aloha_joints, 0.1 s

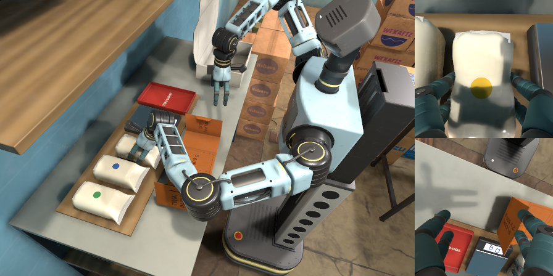R joints 139 35 -125 119 -57 71 135, 381 -118 997, 0 0 -100, -36 93 0, 99, tips 19 -58 131, 19 58 131, -19 58 131, -19 -58 131. L joints 77 37 -86 90 -124 70 -32, 611 152 863, 48 0 -88, -1 -100 0, 65, tips 19 38 131, 19 -42 131, -19 -45 131, -19 40 131. Torso joints 644. Base. Camera 242 656 1636, 14 -63 -76, -96 -28 6
[1.345, 0.646, -1.497, 1.573, -2.170, 1.218, -0.562, 0.58, 0.019, 0.038, 0.131, 0.019, -0.042, 0.131, -0.019, -0.045, 0.131, -0.019, 0.040, 0.131, 2.425, 0.618, -2.185, 2.085, -0.988, 1.243, 2.359, 0.89, 0.019, -0.058, 0.131, 0.019, 0.058, 0.131, -0.019, 0.058, 0.131, -0.019, -0.058, 0.131, 0.644, 0.000, 0.000, 0.000]

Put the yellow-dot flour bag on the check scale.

[1.341, 0.643, -1.499, 1.566, -2.167, 1.214, -0.565, 0.33, 0.019, 0.027, 0.130, 0.019, -0.025, 0.129, -0.019, -0.026, 0.130, -0.019, 0.024, 0.129, 2.425, 0.618, -2.184, 2.083, -0.987, 1.244, 2.358, 0.89, 0.019, -0.057, 0.131, 0.019, 0.057, 0.132, -0.019, 0.058, 0.132, -0.019, -0.058, 0.131, 0.644, 0.000, 0.000, 0.000]
